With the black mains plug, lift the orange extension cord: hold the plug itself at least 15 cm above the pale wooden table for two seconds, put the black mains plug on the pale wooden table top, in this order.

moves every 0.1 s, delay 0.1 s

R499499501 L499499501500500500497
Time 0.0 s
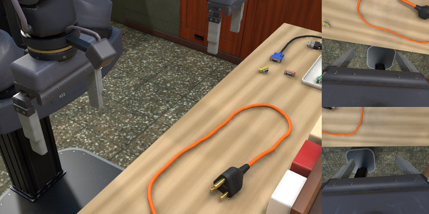C538 R468590352500600500447500415110e402503383 L538596432500600500448500415110e496507492

L499500495500496500500
L499502487500490500492
L499505476500485500500
L499507468500482500491
L498509462500481500500
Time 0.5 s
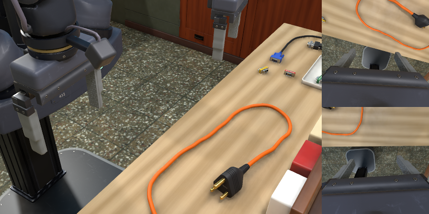C538 R468590352500600500447500415110e402503383 L538598423500600500464500407098e498510484

L498510461500480500495
L499510462499481499500
L499511462499481499496
L499512463500481500500
L498514463500481500496
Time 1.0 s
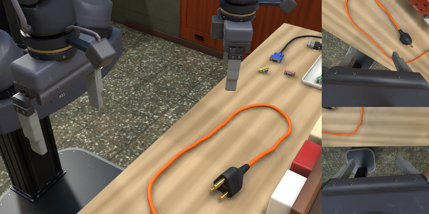C538 R468590352500600500447500415110e402503383 L537603403500600500499500400089e499519466

L499516464499481499500
L499517465499481499500
L499518467500481500500
L499519467500481500500
L499522468499480500500
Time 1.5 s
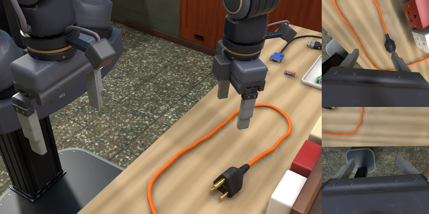C538 R468590352500600500447500415110e402503383 L537613384500600501533501406085e498533449

L499524469499480499500
L499523473499481499500
L499522477499481500500
L500517485499484500500
L500512491500488500500
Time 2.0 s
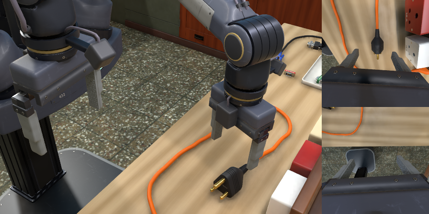C538 R468590352500600500447500415110e402502383 L537624371500600500563500422085e497551437

L500505496500493500500
L500502499
hold
hold
L499499502
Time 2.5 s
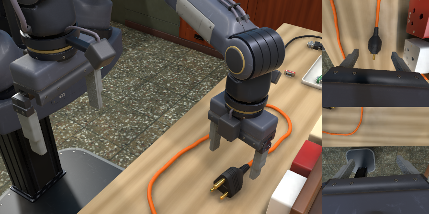C538 R468590352500600500447500415110e402502383 L537626369500600500567500426085e497555435

hold
L499503502500500500494
L499517502
L499532503499500499490
L499538504
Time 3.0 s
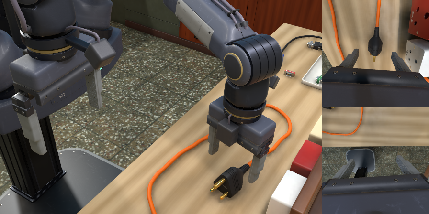C538 R468590352500600500447500415110e402503383 L537633369500600500567500426085e498556435

L500534503
L500524502
L500514501
L499505501
hold
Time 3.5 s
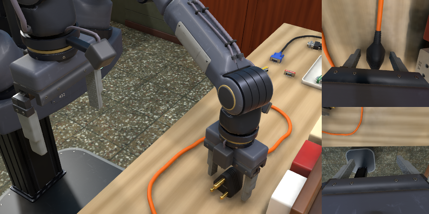C538 R468590352500600500447500415110e402502383 L537645370500600500567500426075e498561434

hold
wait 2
L499498502
L499497503
hold
hold
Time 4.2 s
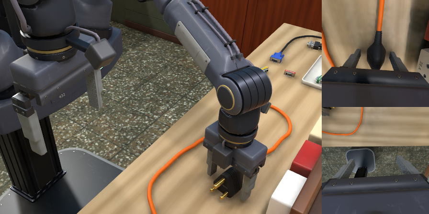C538 R468590352500600500447500415110e402502383 L537644370501600499567499426075e498560434

hold
L500500501500500500460
L500500501500500500460
L500499502500500500460
hold
L499499501500500500460
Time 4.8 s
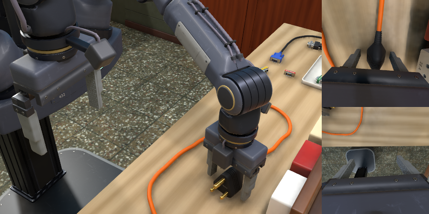C538 R468590352500600500447500415110e402502383 L537644370500600500567500426063e498560434

L499499501500500500460
L499500501500500500490
L499499501500500500490
L499497501500500500490
L499488501499500500490
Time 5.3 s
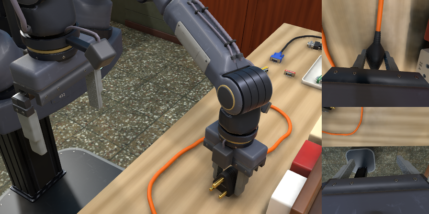C538 R468590352500600500447500415110e402503383 L537644370501600500567500426045e498560434

L500475501
L500458501
L500446502
L500441502
L500441502
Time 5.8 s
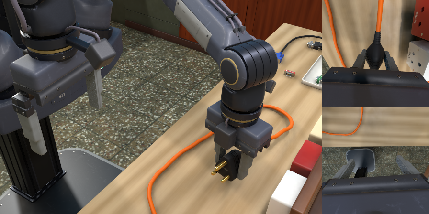C538 R468590352500600500447500415110e402502383 L537626370501600499567499426045e497550437

L499441501
L499444502
L499459502
L500476502
L500490502501500500500
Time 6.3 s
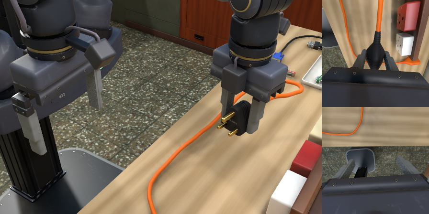C538 R468590352500600500447500415110e402502383 L537601370501600499567499426045e496547438

hold
hold
hold
hold
L499499503
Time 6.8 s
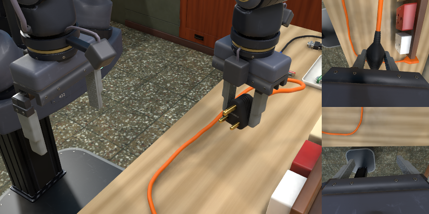C538 R468590352500600500447500415110e402502383 L537599370500600500567499426045e496549437

L499500503
hold
hold
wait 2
L499499503
hold
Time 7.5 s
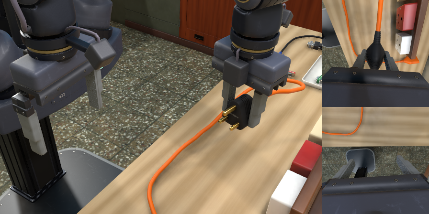C538 R468590352500600500447500415110e402502383 L537599370500600500567499426045e496548437

hold
hold
hold
hold
hold
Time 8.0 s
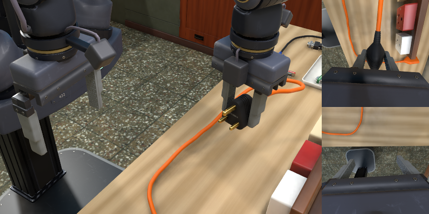C538 R468590352500600500447500415110e402502383 L537599370500600500567499426045e496547437

hold
hold
hold
hold
hold
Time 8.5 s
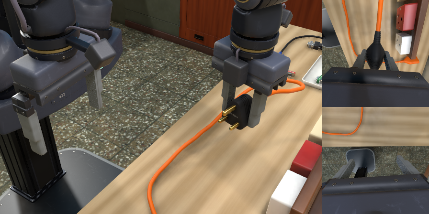C538 R468590352500600500447500415110e402502383 L537599370500600500567499426045e496547437

hold
hold
hold
hold
hold
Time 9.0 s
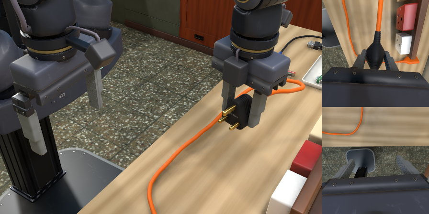C538 R468590352500600500447500415110e402502383 L537599370500600500567499426045e496547437

hold
hold
L499510502
L499523502
L499537502
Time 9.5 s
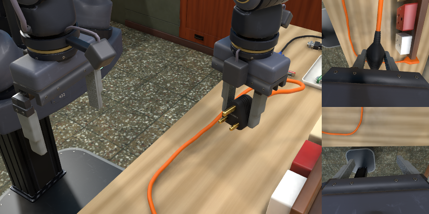C538 R468590352500600500447500415110e402502383 L537602370500600500567500426045e496547438

L500546502
L500550502
L500550502
L499550502
L499548502
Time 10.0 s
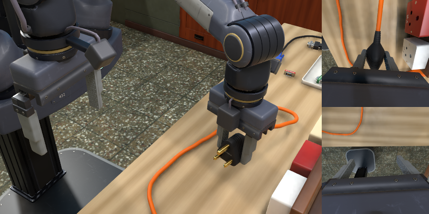C538 R468590352500600500447500415110e402502383 L537627370500600500567500426045e497553436

L499539501
L500530502
L500517501
L499509502
hold
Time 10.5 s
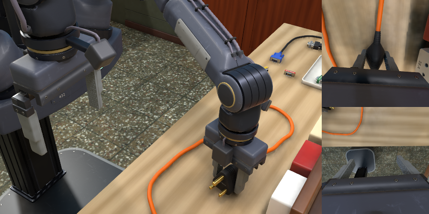C538 R468590352500600500447500415110e402502383 L537644370500600500567500426045e498560434

hold
hold
L499501502500500500539
hold
hold
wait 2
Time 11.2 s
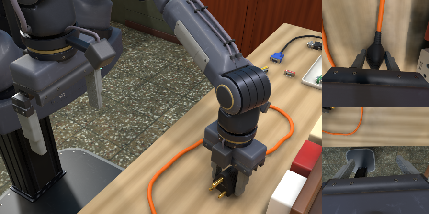C538 R468590352500600500447500415110e402503383 L537645370501600500567499426063e498560434

hold
hold
L500499501
L500493501
L500482501
L499467501
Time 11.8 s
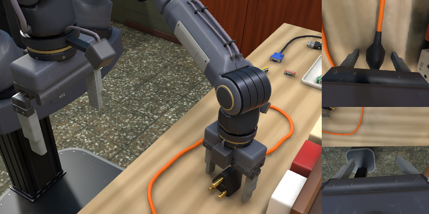C538 R468590352500600500447500415110e402503383 L537643370501600500567499426084e498558435

L499455501
L500448502
L500446502
L500455501
L499469501
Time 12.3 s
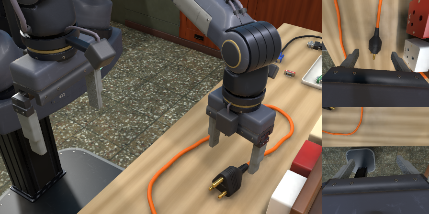C538 R468590352500600500447500415110e402502383 L537622370501600500567499426084e496549437

L500484502
hold
L500498502
hold
hold
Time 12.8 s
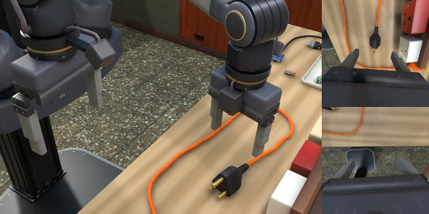C538 R468590352500600500447500415110e402503383 L537613370501600500567499426084e496547438

hold
hold
hold
hold
hold
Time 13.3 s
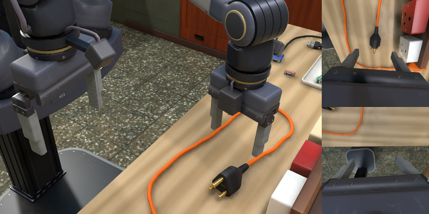C538 R468590352500600500447500415110e402503383 L537613370501600500567499426084e496547438

hold
hold
hold
hold
hold
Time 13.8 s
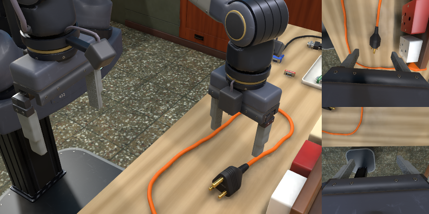C538 R468590352500600500447500415110e402503383 L537613370501600500567499426084e496547438

hold
hold
hold
hold
hold
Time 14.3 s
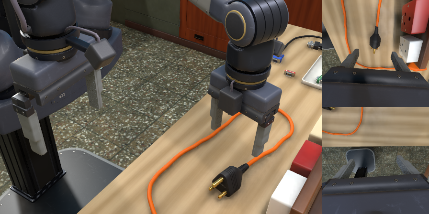C538 R468590352500600500447500415110e402503383 L537613370501600500567499426084e496547438

done
